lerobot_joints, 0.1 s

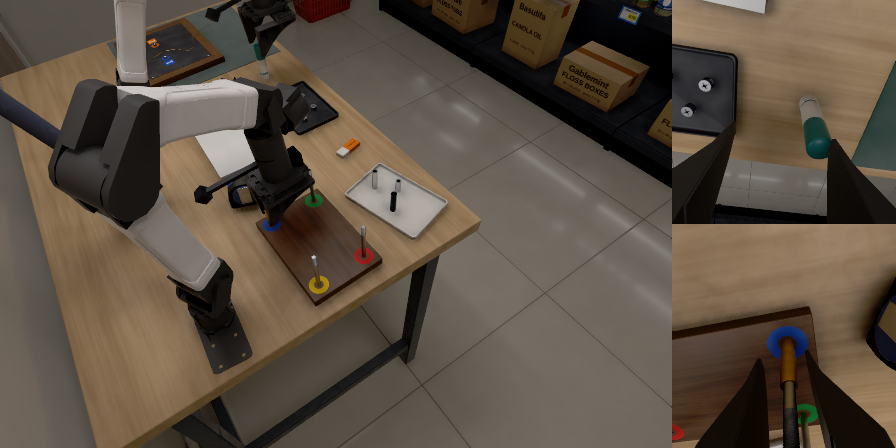R joints 33 -8 127 57 92 26, 223 -179 852, 7 0 -100, -13 99 -1, 34. L joints 1 22 79 77 90 3, 397 294 917, 4 0 -100, -4 100 0, 75. Camera 135 -702 1474, 24 56 -79, 88 -47 -6
{"right_j1.pos": 33.3, "right_j2.pos": -7.8, "right_j3.pos": 127.0, "right_j4.pos": 57.3, "right_j5.pos": 92.3, "right_j6.pos": 25.7, "right_grip.pos": 45, "left_j1.pos": 0.5, "left_j2.pos": 22.1, "left_j3.pos": 78.7, "left_j4.pos": 77.1, "left_j5.pos": 89.8, "left_j6.pos": 3.0, "left_grip.pos": 100}

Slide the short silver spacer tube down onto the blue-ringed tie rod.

{"right_j1.pos": 31.2, "right_j2.pos": -7.3, "right_j3.pos": 118.6, "right_j4.pos": 64.1, "right_j5.pos": 92.2, "right_j6.pos": 23.0, "right_grip.pos": 45, "left_j1.pos": 0.5, "left_j2.pos": 22.1, "left_j3.pos": 78.7, "left_j4.pos": 77.1, "left_j5.pos": 89.8, "left_j6.pos": 3.0, "left_grip.pos": 100}
